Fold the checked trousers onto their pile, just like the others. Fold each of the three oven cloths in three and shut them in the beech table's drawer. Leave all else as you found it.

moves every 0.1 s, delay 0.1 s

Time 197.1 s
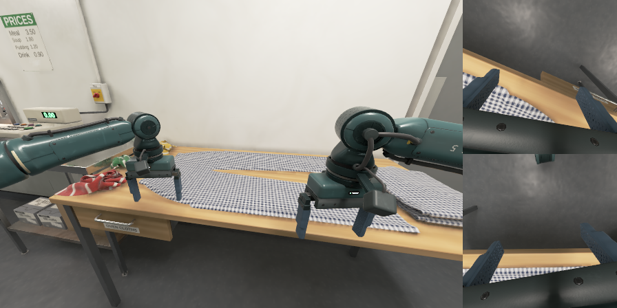C522 R551570311500600499400500496110e618526279 L446575348499600500400499496110e399532291 E498522

hold
E490501
E466505
E432510
E400515
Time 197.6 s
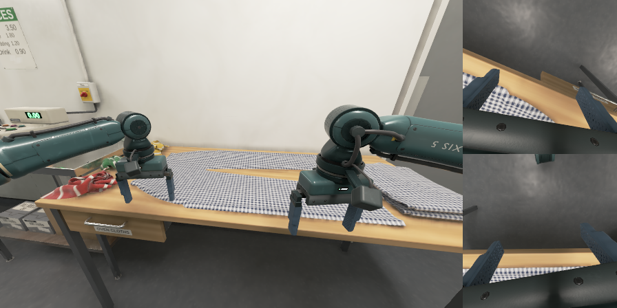C523 R545570314500600499401500489110e614526287 L437575344499600500401499488110e395531283 E494522

E378518
E373518
E386516
E413513
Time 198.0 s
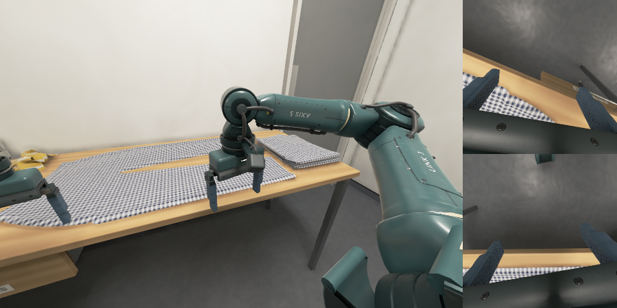C527 R498568325501600499418500443110e571524334 L390573299499600500418499442110e381530226 E465527

E448508
hold
hold
hold
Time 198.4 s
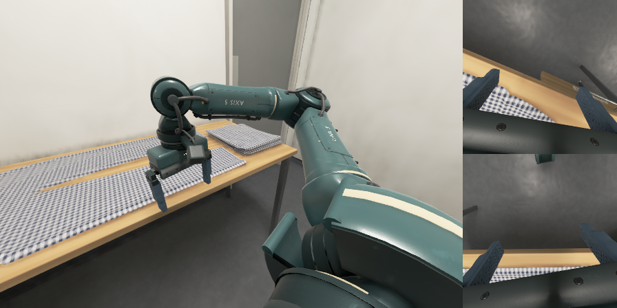C529 R475568322501600499434500425110e544523348 L376573271499600500434499425110e384529198 E452529

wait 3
E504500
E519504
E546511
E579518
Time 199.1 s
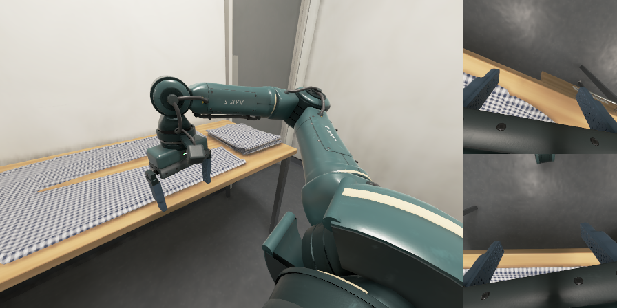C529 R477567322501600499433500426110e546523347 L376572273499600500433499426110e384529200 E452529

E611525
E635531
E650535
E654536
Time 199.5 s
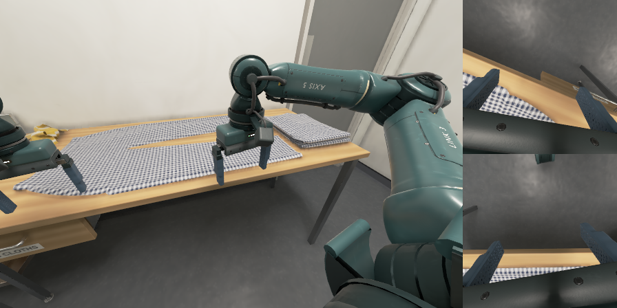C534 R516565325500600499409500458110e589521320 L405570319499600500409499458110e382527249 E476534

E647534
E629530
E602524
E569516
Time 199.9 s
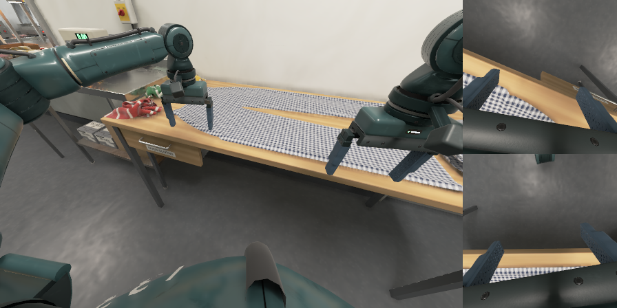C543 R570562298500600499402500521110e627518251 L478567360499600500402499520110e418524317 E512543

hold
hold
hold
hold
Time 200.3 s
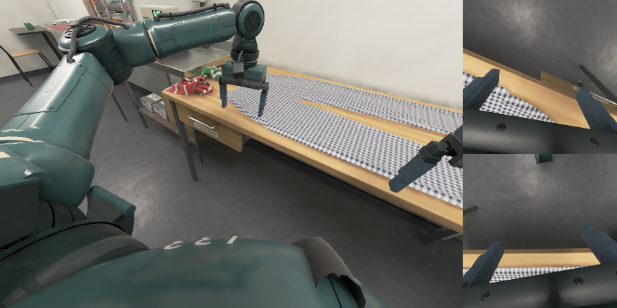C546 R585561281500600499410500543110e628517222 L509566362500600501410499543110e440522334 E525546

hold
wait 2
R500500500500504500500
R501499500499509500500
R501499500499514500500
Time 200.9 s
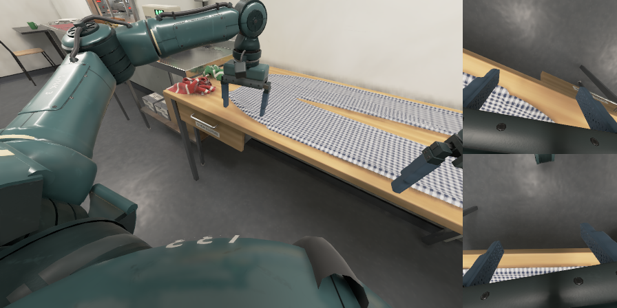C546 R585561280500600499411500545110e628517221 L510566362500600501410499543110e441522334 E526546

R501499501499518499500
R501499501499519499500
R501499500499519500500
R501499500499519500500
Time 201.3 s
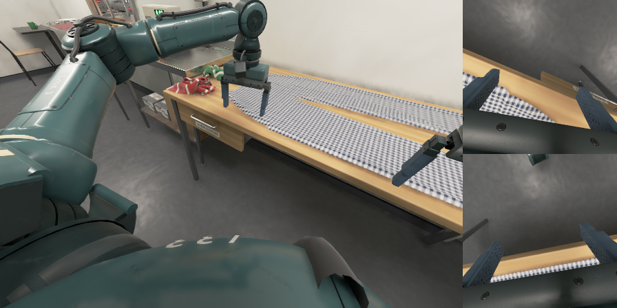C546 R585561280500600497424502565110e628516222 L510566362500600501410499543110e441522334 E526546

R501499500499519500500
R500499501499519500500e498494500
R501499501499519499500
R501499500499519499500
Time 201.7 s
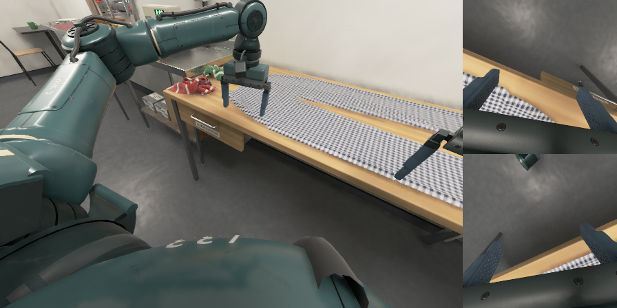C546 R586560280500600496446503584110e628515222 L510566362500600501410499543110e441522334 E526546

R501499500499519500500
R501499501499519500500
R501499501498519500500
R500499500498519500500
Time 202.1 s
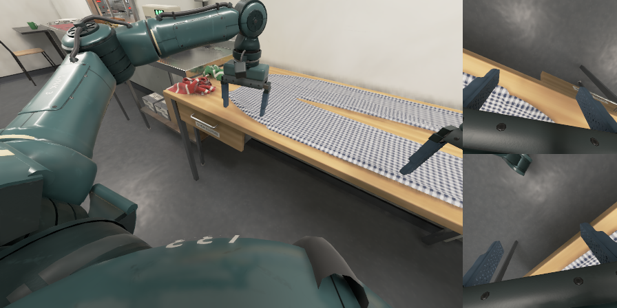C546 R586560281499600494472505596110e627514222 L510566362500600501410499543110e441522335 E526546

R500499500499519499500
R501499500499519499500e498494499
R501499501499519500500
R501498501499519500500
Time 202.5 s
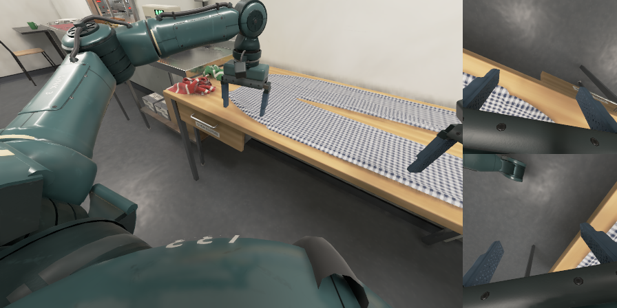C546 R586560281498600492500508600110e627512222 L510566362500600501410499543110e441522334 E526546

R501499500499519499500
R500499500499519499500
R500499501499519500500
R501499501499519500500
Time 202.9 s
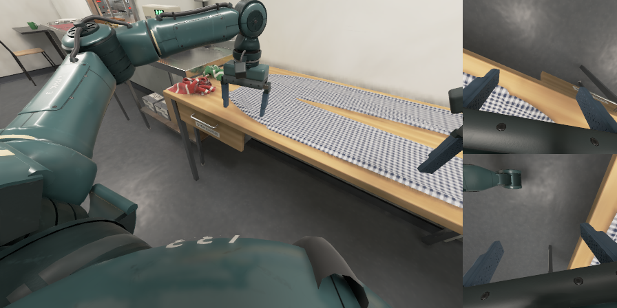C546 R587559281497600491528509595110e626511222 L510566362500600501410499543110e441522335 E526546

R501499500498519499500
R501499500498519498500e497494501
R501499501498518498500
R501498500498518498500
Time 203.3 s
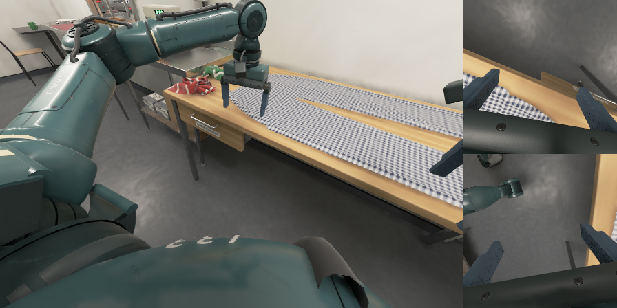C546 R587559281496599490554511583110e626510222 L509566362500600501410499543110e441522335 E526546

R501499500497519498500
R501499500497519498500
R501499501498519498500
R501499500498519497500
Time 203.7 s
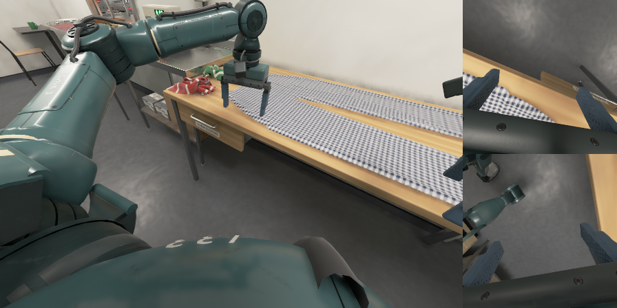C546 R587558281496599487575512565110e625508223 L509566362500600501410499543110e441522334 E526546

R501499500498518497500e497493501
R500499501498518498500
R500499501498519498500
R501499500497519498500
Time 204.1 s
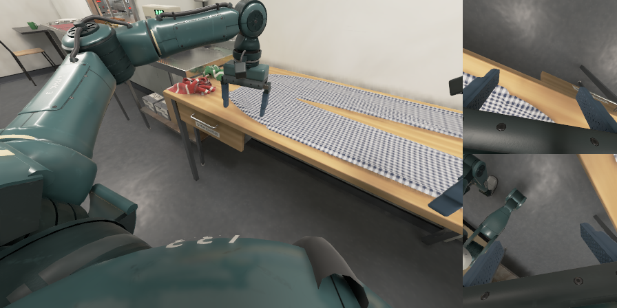C546 R588558282496599485591510541110e624506223 L510566362500600501410499543110e441522335 E526546

R501499500498519498500
R501499500498518498500
R501499500498519498500
R501498501498519498500e496493500
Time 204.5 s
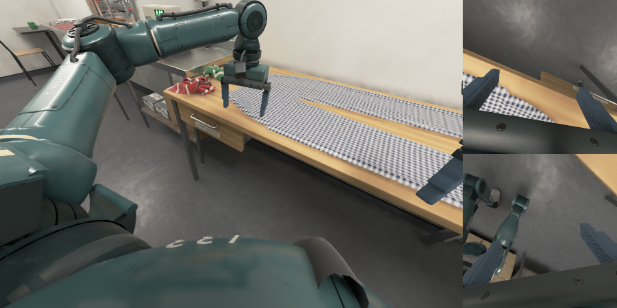C546 R588557282494598483599508514110e623505224 L510566362500600501410499543110e441523335 E526546

R500498501498519498500
R500499500497519498500
R500500500497518498500
R501499501498518498500
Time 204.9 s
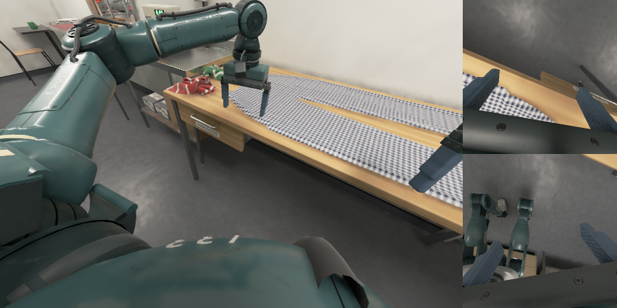C546 R588556282492598481599505485110e622503224 L509566362500600501410499543110e441522335 E526546

R501498501498518498500
R501499500498515498500
R500500500499510499500
hold
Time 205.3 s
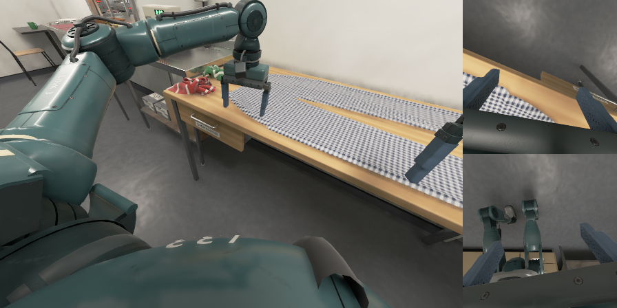C546 R589556282491598480592501460110e622502224 L509566362500600501410499543110e441522335 E526546

R500500500500501500500
hold
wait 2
L502500501501500499500
L504501504502500498500
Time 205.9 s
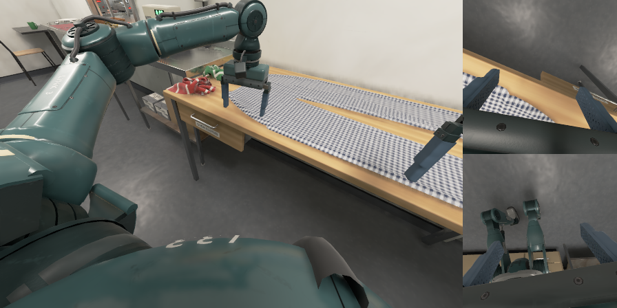C546 R589556282490598480590500457110e622502224 L510566362500600501410499543110e441522335 E526546

L507502507504501497500
L510503509506501496500
L513502511508502494500
L516502514509503492500
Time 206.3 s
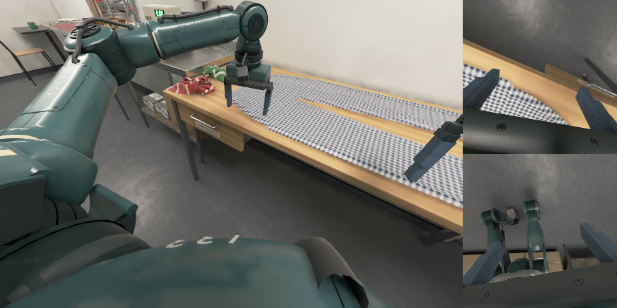C546 R589556282490598480590500457110e622502224 L513567366505600508410501544110e441523335 E526546

L520501516510503491500
L523499518512504490500
L526497518514505488500
L528494519516506487500
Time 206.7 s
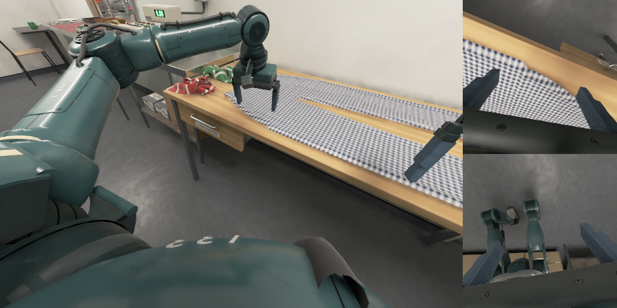C546 R589556282490598480590500457110e622502224 L522567373519595523413505550110e442525335 E526546

L530490519517507486500e498503500
L532486519518508485500e498503500
L532482518519509484500e496505500
L531477515520511483500e494506500
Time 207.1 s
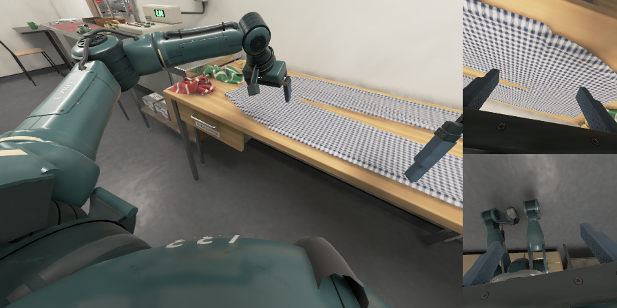C546 R589556282490598480590500457110e622502224 L535562381541581543421508561110e441527335 E526546

L528472513521511483500e494506500
L525466510523512482500e490505499
L520463507523512482500e489506499
L513460503523513482500e485505498
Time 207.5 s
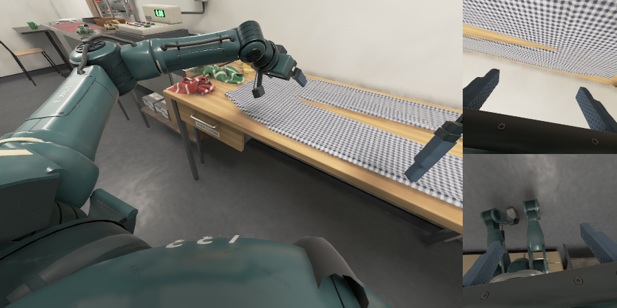C546 R589556282490598480590500457110e622502224 L547549386567551555435504576110e439529335 E526546

L506457501524514483500e483504497
R500500500 L497455499526515484500e478503495
L488454497529515486500e477502494
L479455494532515490500e473504492
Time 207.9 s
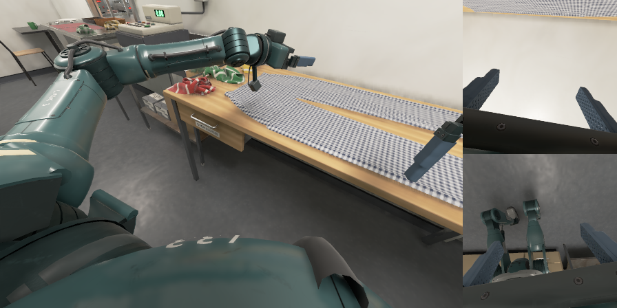C546 R589556282490598480590500457110e622502224 L548531387586513550451487586110e432530334 E526546

L477460487535515495500e474503491
L480469478537516499500e479501492
L488482468537518504500e484499493
L495497461537518509500e489500495
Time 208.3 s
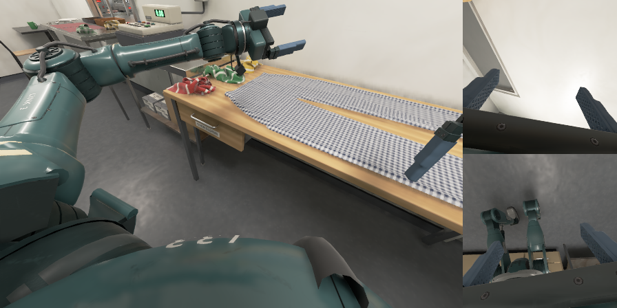C546 R589556282490598480590500457110e622502224 L539516379595488528470445578110e422531330 E526546

L498508459535518512500e493500497
L497518459534518515500e494498497
L494526465532517518500e495496497
L490533471531516519500e495498497
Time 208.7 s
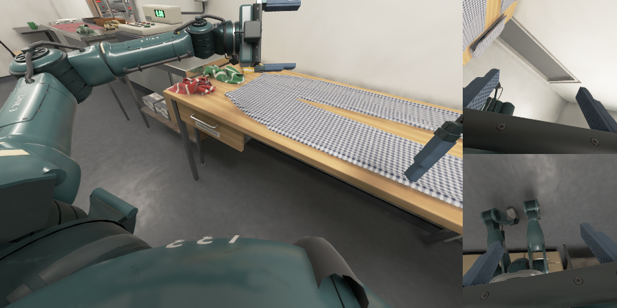C546 R589556282490598480590500457110e622502224 L538521362600500498501410544110e418530329 E526546

L485539478530515521500e495498497
L480542486528513522500e495497497
L476543494526511524500e497496498
L473542502524509524500e497497498
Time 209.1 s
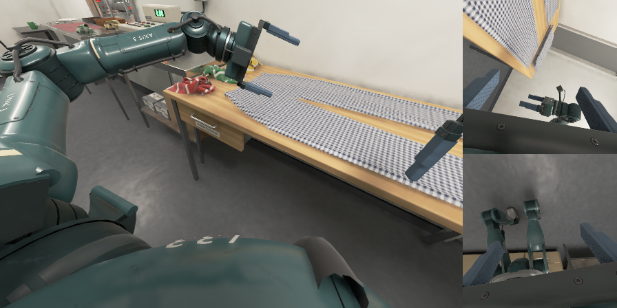C546 R589556282490598480590500457110e622502224 L531537354592536486536407499110e415529327 E526546

L469539509523508525500e497498498
L466535514521506525500e497498498
L464530517520504524500e497498498
L463525519518502523500e497498498
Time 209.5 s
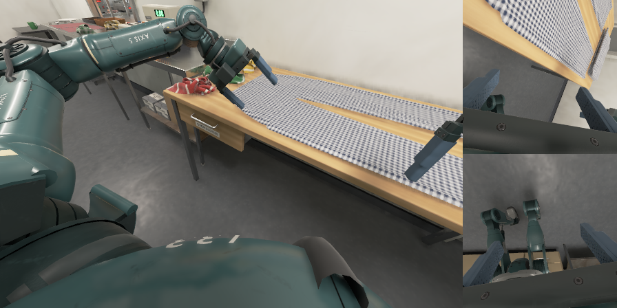C546 R589556282490598480590500457110e622502224 L517553358571570495565431467110e414528326 E526546

L462520522517501522500e497498498
L463515523515499521500e497498498
L465511522514498519500e497499498
L467507520512498517500e497500498
